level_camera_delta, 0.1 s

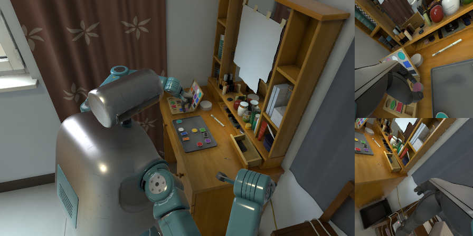R 242 651 389, 0 100 0, 76 0 65, 96, tips 15 -12 123, 21 106 124, 4 106 125. L 57 816 1072, 0 100 0, -63 0 -77, 14, tips 15 -26 124, 16 -66 125, 7 -45 64. Base. Camera 877, 0 64 77, 100 0 0

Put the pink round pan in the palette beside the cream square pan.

R500500500 L496503555500483500486t501491498i501509498m500500500 B500500500
